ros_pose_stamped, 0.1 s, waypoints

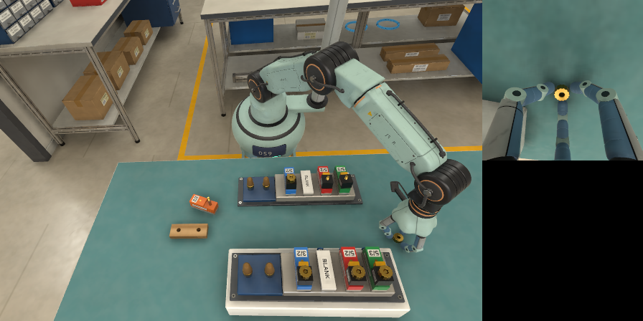R 511 336 15, 0 0 -100, 27 96 0, 30, tips 0 -23 146, 20 11 147, -20 11 147. Base. Camera 857 -22 758, -65 -8 -76, -3 100 -8
pose: {position: {x: 0.5109, y: 0.3355, z: 0.0151}, orientation: {x: 0.134, y: 0.991, z: 0.001, w: 0.002}}
gripper: {position: 0.0297}
thumb: {thumb_x: 0.0000, thumb_y: -0.0232, thumb_z: 0.1463}
index: {index_x: 0.0196, index_y: 0.0110, index_z: 0.1466}
middle: {middle_x: -0.0197, middle_y: 0.0114, middle_z: 0.1470}
base: {forward: 0.0000, left: 0.0000, turn_left: 0.000}

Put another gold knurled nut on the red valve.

pose: {position: {x: 0.5108, y: 0.3355, z: 0.0148}, orientation: {x: 0.136, y: 0.991, z: 0.002, w: 0.001}}
gripper: {position: 0.0216}
thumb: {thumb_x: 0.0000, thumb_y: -0.0193, thumb_z: 0.1463}
index: {index_x: 0.0157, index_y: 0.0091, index_z: 0.1466}
middle: {middle_x: -0.0149, middle_y: 0.0085, middle_z: 0.1465}
base: {forward: -0.0003, left: -0.0002, turn_left: 0.000}
